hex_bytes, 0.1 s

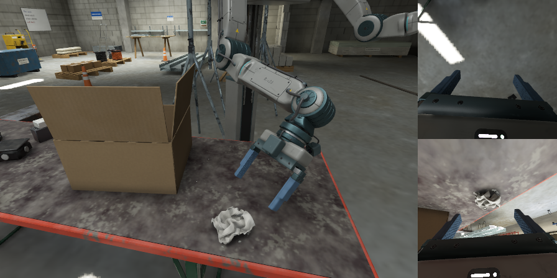R 99 317 374, -57 77 -30, 47 0 -88, 110. L 843 147 684, 0 100 0, 84 0 54, 110. Camera 406, -1 46 89, 100 1 0

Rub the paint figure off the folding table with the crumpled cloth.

8028057FD800800800007800800800800800800000
